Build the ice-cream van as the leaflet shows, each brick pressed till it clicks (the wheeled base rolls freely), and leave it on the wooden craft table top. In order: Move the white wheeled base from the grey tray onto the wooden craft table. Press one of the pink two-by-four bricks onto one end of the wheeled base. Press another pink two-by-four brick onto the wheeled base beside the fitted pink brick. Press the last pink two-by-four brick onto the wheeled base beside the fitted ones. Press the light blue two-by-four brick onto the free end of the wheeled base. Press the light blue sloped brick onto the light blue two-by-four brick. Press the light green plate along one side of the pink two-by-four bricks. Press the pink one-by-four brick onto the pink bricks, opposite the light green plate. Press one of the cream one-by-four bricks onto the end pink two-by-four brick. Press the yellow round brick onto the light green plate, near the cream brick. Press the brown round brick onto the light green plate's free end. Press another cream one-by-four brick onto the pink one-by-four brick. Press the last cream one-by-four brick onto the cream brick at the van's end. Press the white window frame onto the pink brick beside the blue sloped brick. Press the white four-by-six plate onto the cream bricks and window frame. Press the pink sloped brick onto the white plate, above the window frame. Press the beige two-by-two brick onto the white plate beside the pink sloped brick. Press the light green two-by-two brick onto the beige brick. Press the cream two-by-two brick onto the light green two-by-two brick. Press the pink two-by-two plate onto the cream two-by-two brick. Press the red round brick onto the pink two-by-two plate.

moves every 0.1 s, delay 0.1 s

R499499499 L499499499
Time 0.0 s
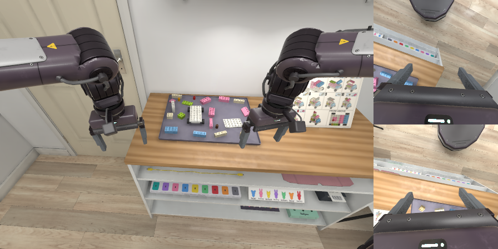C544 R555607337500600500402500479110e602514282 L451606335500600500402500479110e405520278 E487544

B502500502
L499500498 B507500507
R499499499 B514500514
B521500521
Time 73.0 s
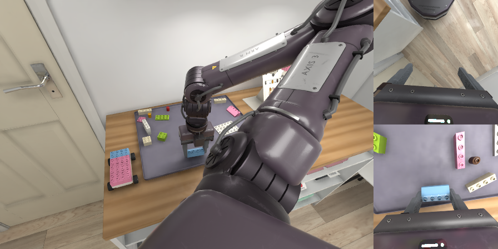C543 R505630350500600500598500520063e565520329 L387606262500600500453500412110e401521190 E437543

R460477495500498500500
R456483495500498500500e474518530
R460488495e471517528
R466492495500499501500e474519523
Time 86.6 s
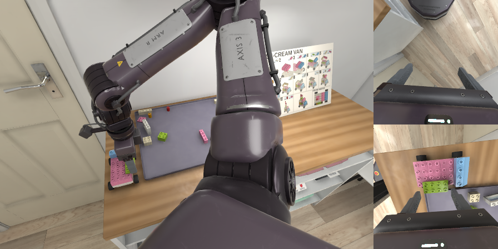C543 R454619333500600500472500596073e519512342 L387606262500600500453500412110e401521190 E437543

R488499496e486504502
R496500498e494502501
hold
R501498498500500500465
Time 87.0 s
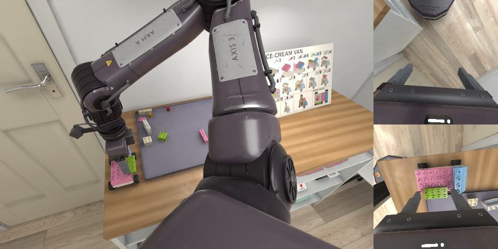C543 R450619332500600500472500596073e515512342 L387607262500600500453500412110e402521190 E437543

R501499499
hold
hold
hold
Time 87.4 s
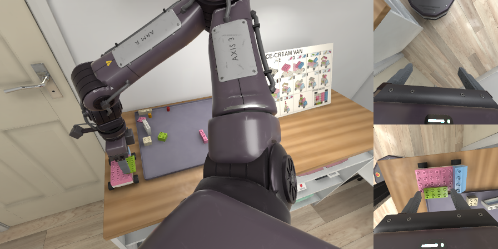C543 R450619332501600500472500596063e515512343 L387606262500600500453500412110e401521190 E437543

hold
hold
hold
hold
R500504499
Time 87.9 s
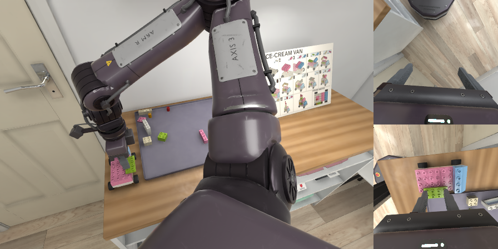C543 R450619332500600500472500596038e515512343 L387606262500600500453500412110e401521190 E437543

R501509499
R501508499
R501505499
R501503498
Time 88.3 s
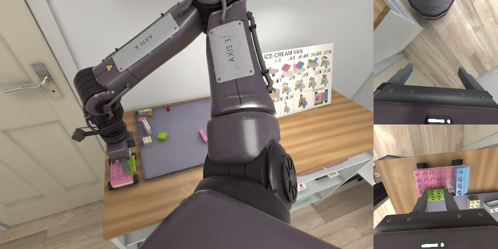C543 R450622332501600500472500596038e513513343 L387606262500600500453500412110e401521190 E437543

R501505498
R501507499
R501507499
hold
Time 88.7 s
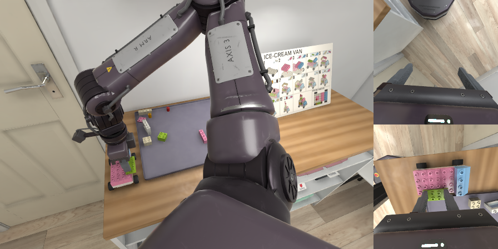C543 R449623332500600500472500596038e513514344 L387606262500600500453500412110e401521191 E437543

hold
R501502500
R500498500
R500494500
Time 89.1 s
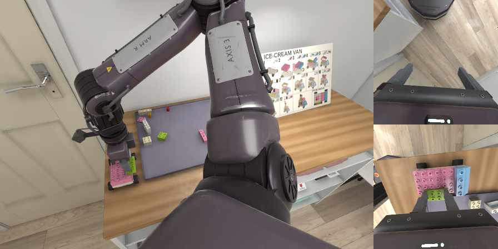C543 R450623332501600500472500596038e513514343 L387607262500600500453500412110e401521191 E437543

R500491499
R501493498
hold
hold
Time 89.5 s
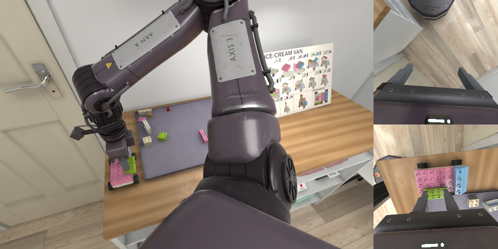C543 R449620332500600500472500596038e514513343 L387606262500600500453500412110e401521190 E437543

hold
hold
R505493504500504500500
R510488509500509500490
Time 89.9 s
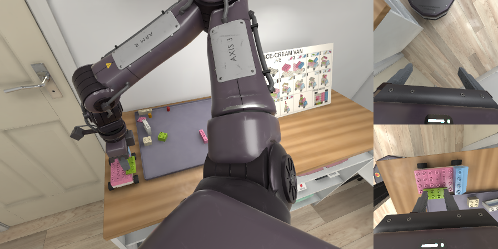C543 R450620332501600500472500596038e514513343 L387606262500600500453500412110e401521190 E437543

R516489515500513500500
R521493521500516500500
R523495523501518500500
R525497523501518500500
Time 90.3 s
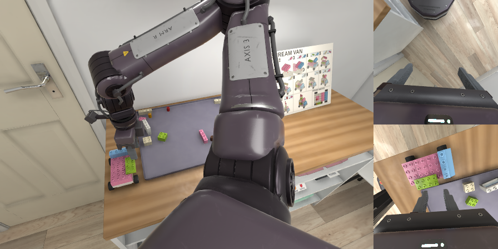C543 R457616340500600499494501600030e524514344 L387606262500600500453500412110e401521190 E437543

R525498522500518500500
R526498521500518500500
R527499520501518499500e523507498
R527500519501518499500e520502495
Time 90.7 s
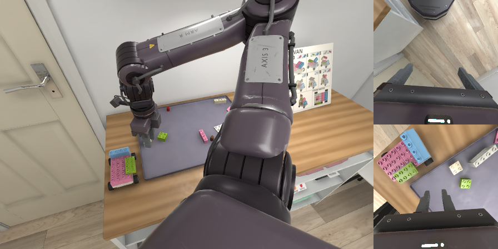C543 R468616350500600499522501598028e538521345 L387606262500600500453500412110e401521190 E437543

R527500518501518500500e518496491
R528501517500518500500e518495490
R530501517500518499500
R530502516501518499500
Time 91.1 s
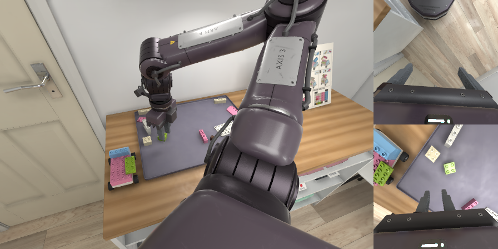C543 R480616359500600499548501588028e547520341 L387606262500600500453500412110e401521190 E437543

R530502515501518500500
R531502514500517500500
R531503513500517500500
R531505512500518500500
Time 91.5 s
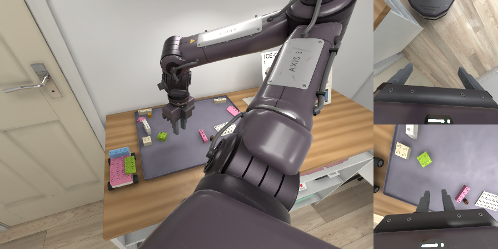C543 R494617366500600499570501571028e556520336 L387606262500600500453500412110e401521190 E437543

R531505511500518499500
R531506509501518499500
R531508508501518500500
R529510508500517500500
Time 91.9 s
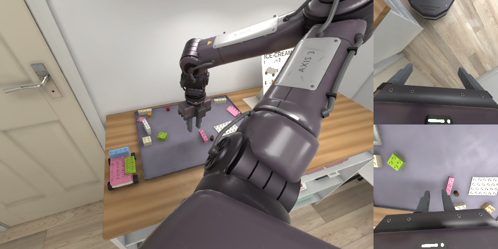C543 R507621370500600500587500549028e561518331 L387606262500600500453500412110e401521190 E437543

R522512506500515500500
R515513503500512500500
R507508500501507500500
R502502499
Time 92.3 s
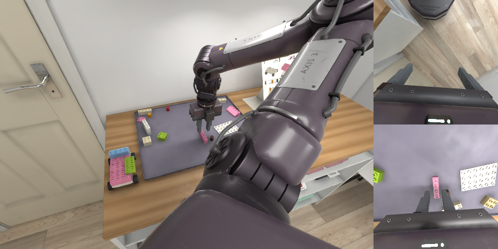C543 R516626373500600499596500529028e564518329 L387606262500600500453500412110e401521190 E437543

hold
hold
R500503499
R500509500
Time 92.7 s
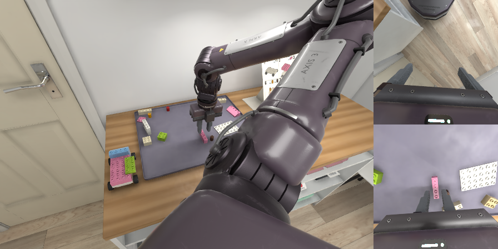C543 R516626373500600500596500528028e564519329 L387606262500600500453500412110e401521190 E437543

R500515500
R500517499
R500513499
R500507499
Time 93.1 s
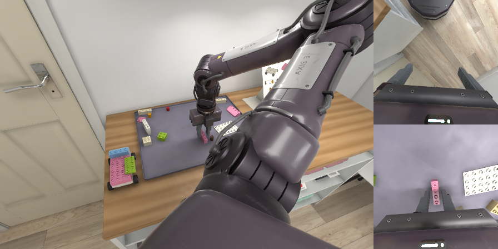C543 R516633373500600500596500529028e563521331 L387606262500600500453500412110e401521190 E437543

R500502499500500500500
R500501498
hold
hold
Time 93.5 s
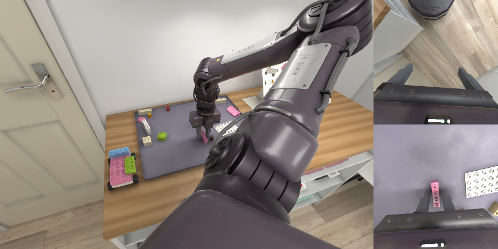C543 R516635373500600500596500528028e563522333 L387606262500600500453500412110e401521190 E437543

R501499499500500500472
hold
hold
hold
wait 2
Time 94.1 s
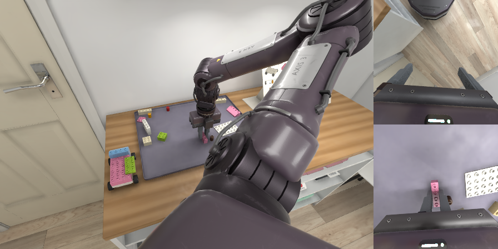C543 R516635373500600500596500528015e563522333 L387606262500600500453500412110e401521190 E437543

R500497499
R498489498
R495479497
R484471493
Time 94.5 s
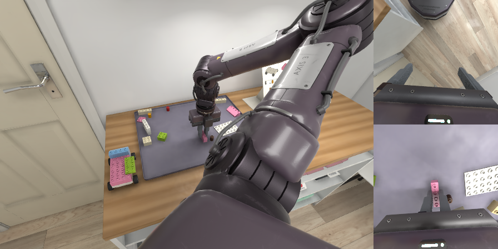C543 R515632373500600500596500528014e563522332 L387606262500600500453500412110e401521190 E437543

R472467488
R463471483
R457477480
R454482479e478503519
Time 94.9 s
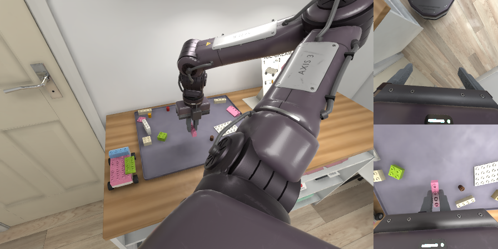C543 R501619368500600500596500528014e562521332 L387606262500600500453500412110e401521190 E437543

R454486477e470494517
R454489474e466493515
R453490472e464496515
R453492472e461494513
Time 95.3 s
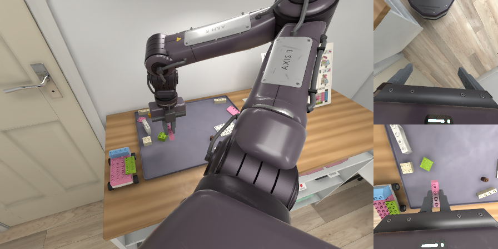C543 R481614358501600500596499528014e551520339 L387606262500600500453500412110e401521190 E437543

R454494472e457488508
R455496469
R455498467e453489501
R455500467e452491498
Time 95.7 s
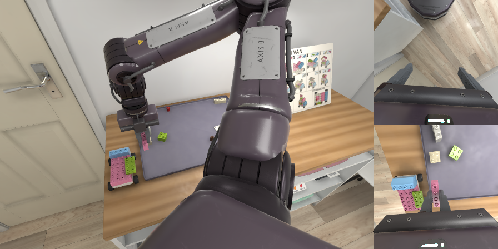C543 R461612345501600500596499528014e533515343 L387606262500600500453500412110e401521190 E437543

R457502466e451492495
R461506467e454500497
R467511470e459511502
R479515481e471514503
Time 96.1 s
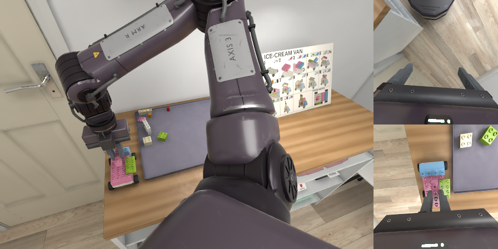C543 R443615331501600500596499528014e512512342 L387606262500600500453500412110e401521191 E437543

R491515492e483510502
R498509498
hold
hold
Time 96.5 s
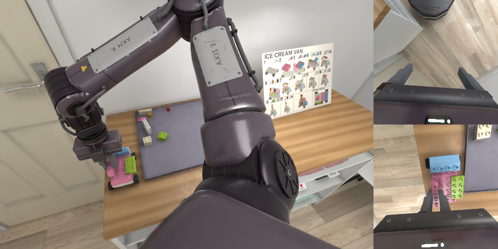C543 R438620328500600499596500528014e504516343 L387606262500600500453500412110e402521190 E437543

hold
R500501500
R500503501
R501503501
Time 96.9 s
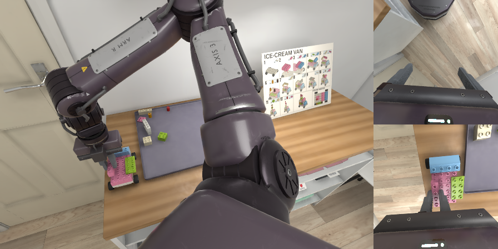C543 R438620328500600500596500528014e504517344 L387606262500600500453500412110e401521190 E437543

R501502500
R501502499
R501502499
R500502499
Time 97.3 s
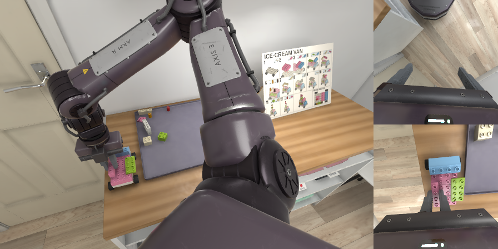C543 R438622329500600500596500528014e504517344 L387606262500600500453500412110e401521190 E437543

R500502498
R501504498
R501507499
R501509499
